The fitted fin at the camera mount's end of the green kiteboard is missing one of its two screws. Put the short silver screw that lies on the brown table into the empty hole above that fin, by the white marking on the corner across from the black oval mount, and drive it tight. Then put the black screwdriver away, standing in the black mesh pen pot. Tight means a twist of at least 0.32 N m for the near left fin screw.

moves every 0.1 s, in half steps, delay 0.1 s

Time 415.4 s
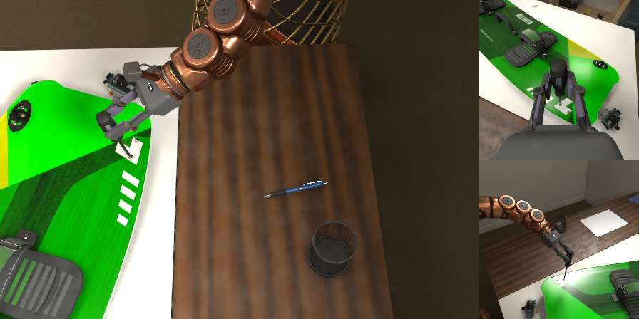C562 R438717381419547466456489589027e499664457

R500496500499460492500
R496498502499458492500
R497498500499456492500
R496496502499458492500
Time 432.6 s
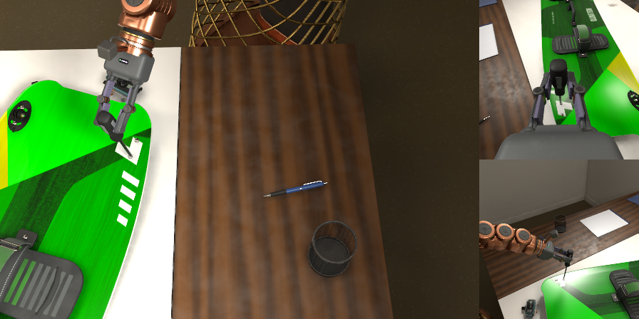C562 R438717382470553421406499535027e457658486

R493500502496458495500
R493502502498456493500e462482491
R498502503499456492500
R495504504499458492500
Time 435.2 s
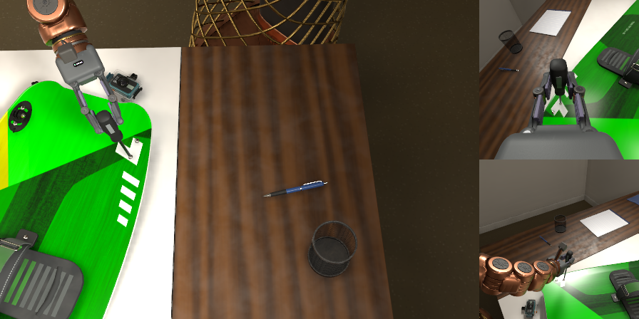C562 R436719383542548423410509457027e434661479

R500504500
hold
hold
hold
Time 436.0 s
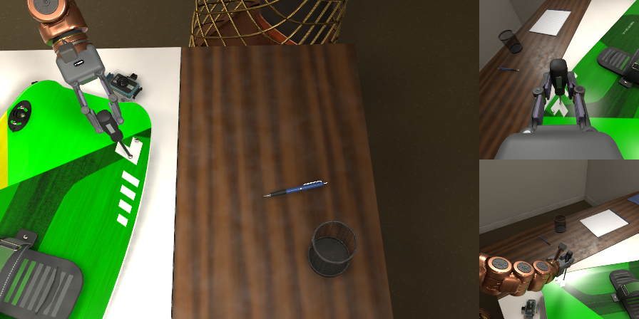C562 R436719383541548423410508457027e434661479

hold
hold
R500502500
hold
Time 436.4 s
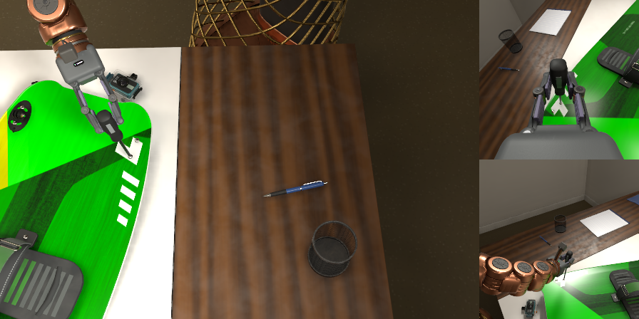C562 R436719383542548423410509457027e434661479

hold
hold
hold
R501504498503514502500
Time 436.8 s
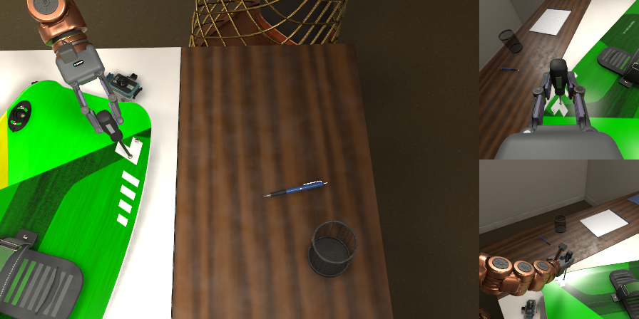C562 R436719383542549423410509457027e434661479

R502504497505530504500
R504502498505536506500
R504502498504536505500
R503500500504536505500
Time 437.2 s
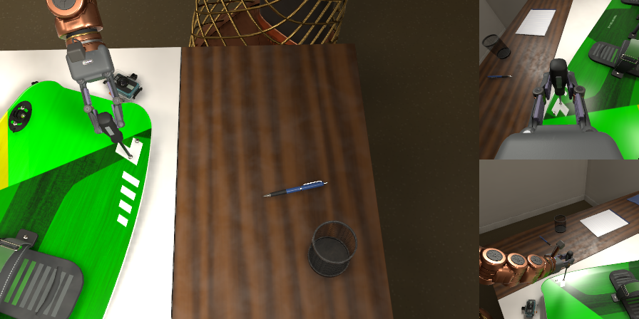C562 R436719382524551417403506476027e439656482

R503502500503534502500
R502498501503522502500
hold
R500502500
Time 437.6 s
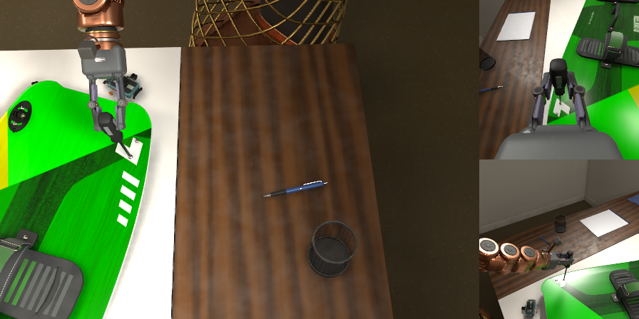C562 R437719383506552415400504495027e446653485

hold
hold
R500500500502516501500
R501500498503530502500
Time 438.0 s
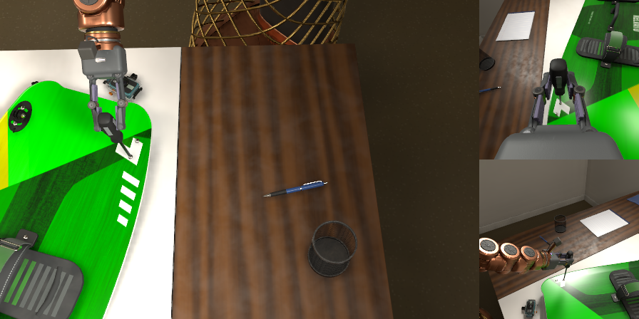C562 R436719382505552415400504496027e446653485

R503498500502536504500
R503500500502538504500
R503504500502538504500
R503506500502536504500
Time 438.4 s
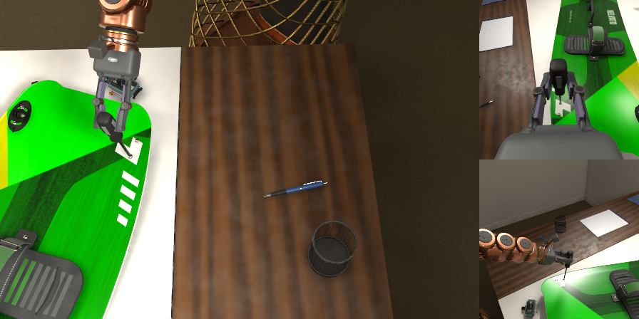C562 R437719382482553417402500521027e452654486

R503504500502524501500
hold
hold
R499502502
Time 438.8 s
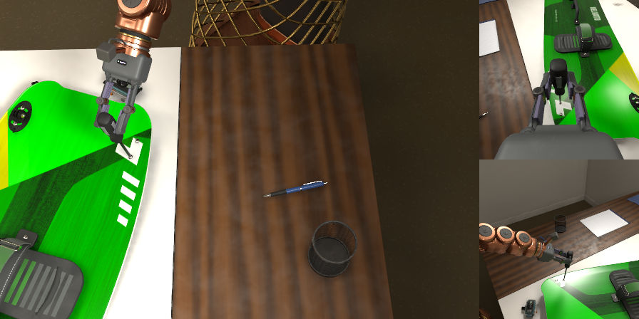C562 R437719382470553421406498534027e457657486

hold
R500502500501510498500e513496490
R501502498502524501500
R501502498500534503500
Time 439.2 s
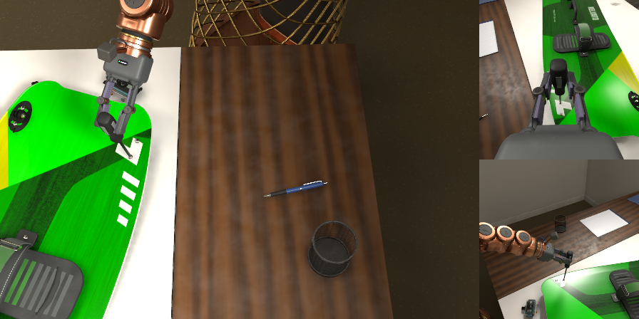C562 R437719382467553422407497538027e457658485

R500502497500538503500
R498502499499540502500
R498502499499540502500
R500502500499532502500
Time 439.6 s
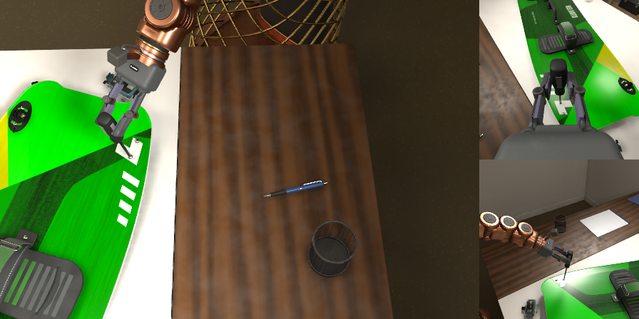C562 R438719382447553433419494559027e468658479

R500500500499520502500
Re519488482
hold
hold
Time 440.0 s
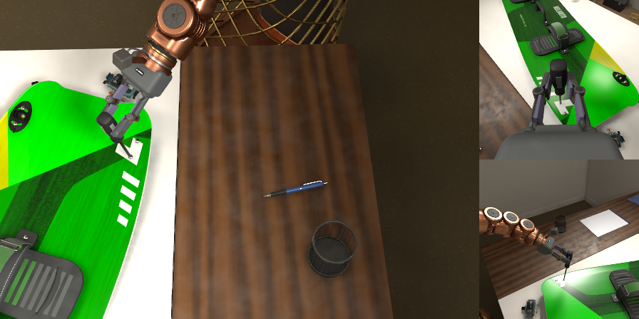C562 R438719382440552439426493566027e475658474

hold
hold
hold
R497502500500520500500
R498502499500534503500
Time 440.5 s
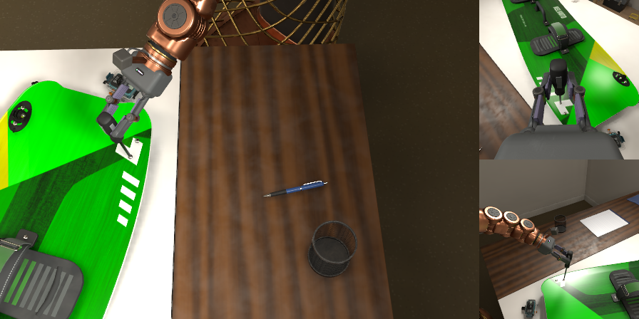C562 R438719382440552439426493566027e475657473

R501502498500530503500
R502502501
hold
hold
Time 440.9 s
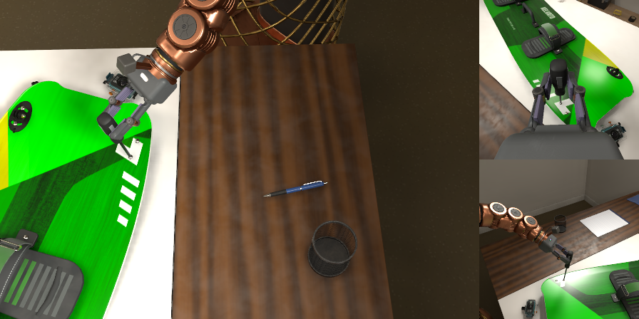C562 R438719382432551448435492576027e483659467

hold
R496500502500500497500
R496498502499492494500
R497492500
R501486498
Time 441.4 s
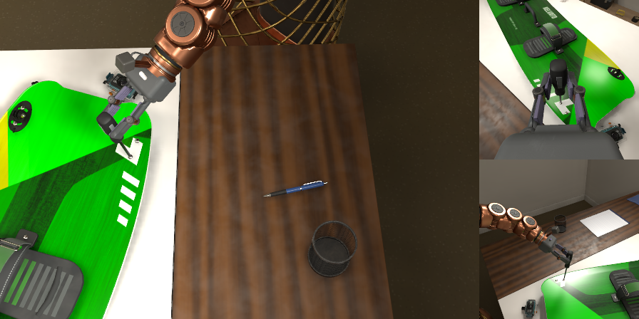C562 R438719382434551445433493574027e481658469

R502476497
R502464497498500499500
R514450491497498500500
R536432485496494505500
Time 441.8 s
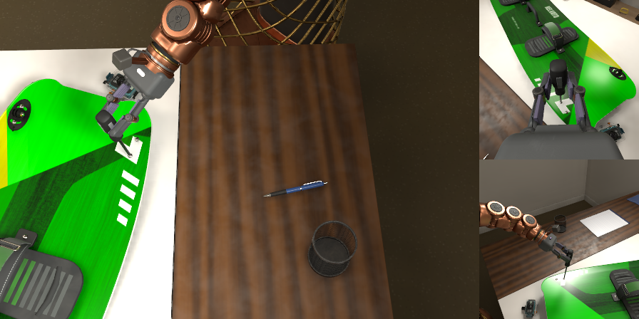C562 R438717381436553445432494573027e481656470

R569452474498486506500
R596464465497478508500
R612476461494474508500
R614482458494474508500
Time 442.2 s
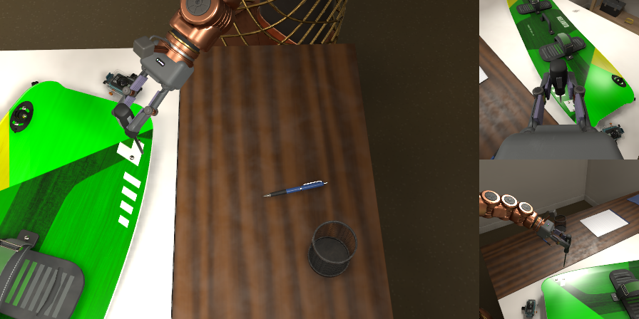C562 R451705376439549438426492567027e488650470

R614488461495474506500
R617488460494474508500
R615490464491474508500
R615492464491476508500
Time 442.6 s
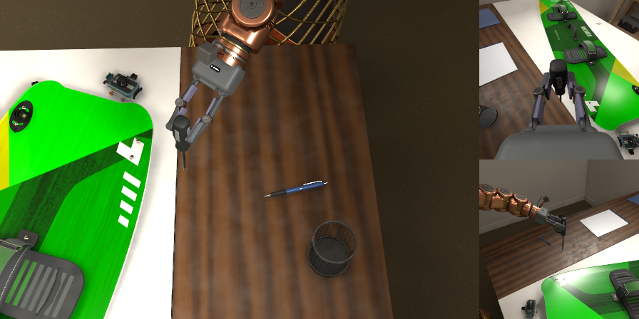C562 R476702368449543426415490552027e499648468

R616492465493476510500
R616494465493476510500
R616494465490474510500
R618494466490474510500
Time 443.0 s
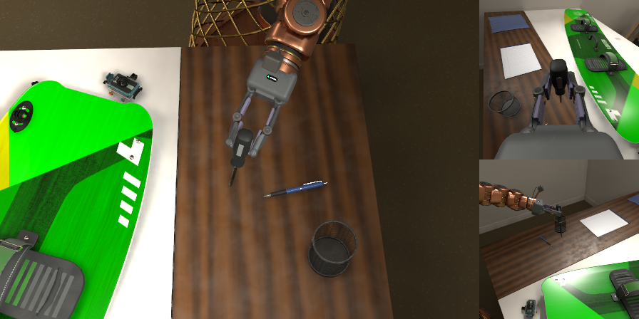C562 R500701361460536416408486538027e512650466

R618498469490476510500
R618498469489476512500
R617500470488476513500
R614504471489476512500
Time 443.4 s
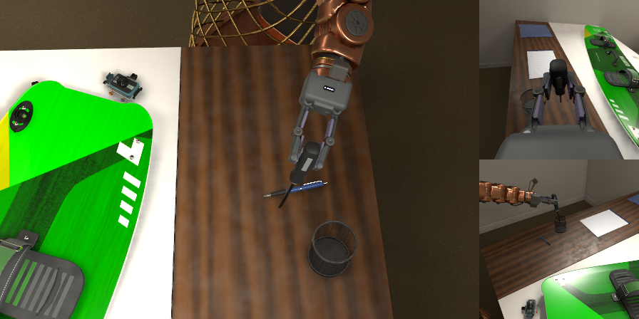C562 R525700354473527408404481523027e527655463

R603514472490480510500
R582516477491486506500
R555518484495492504500
R530520490
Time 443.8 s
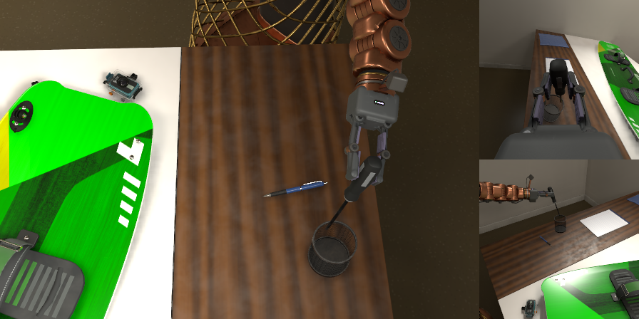C562 R547702348484519403404476511027e540662460

R509510494
R501502498
hold
hold
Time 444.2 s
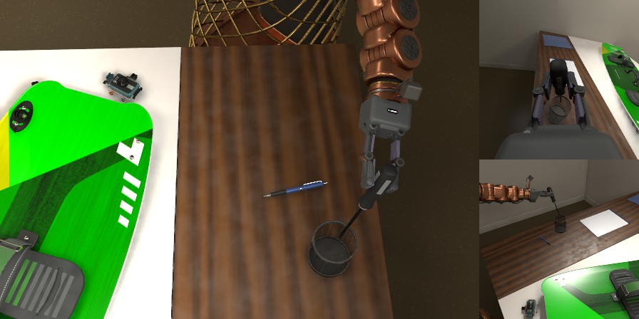C562 R551705347485518403404475510027e544665459

hold
hold
hold
R497500500
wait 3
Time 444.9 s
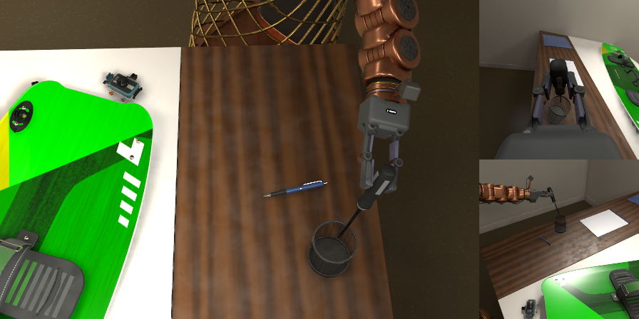C562 R551705347485518403404475510027e543666458

R499520502498500503500
R498544503495498504500
R496566499495498506500
R492574497494498508500
R490576493495498506500
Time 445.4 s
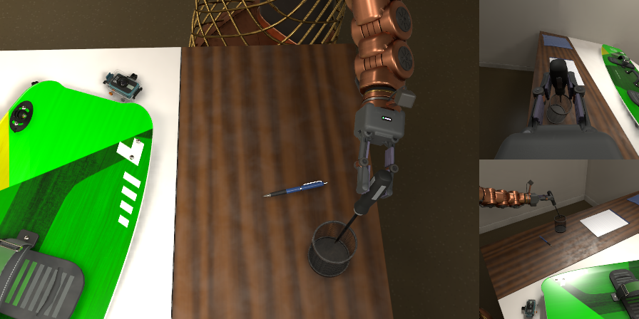C562 R550713347486515402404473510027e544671457

R486570492496498505500
R489562492
R492552494498500503500
R496536499496498505500
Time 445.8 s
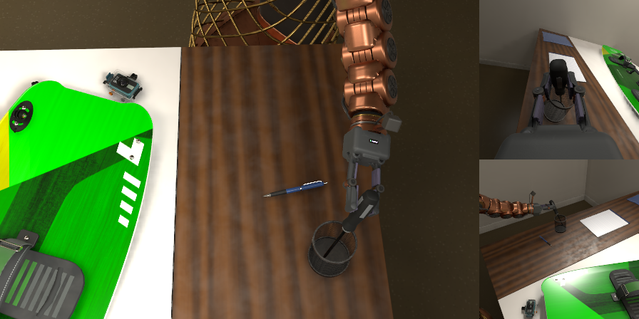C562 R548728345486512402405469510027e544684453

R499530502495498506500
R502522504494498508500
R506516505496498509500
R506510505497498508500
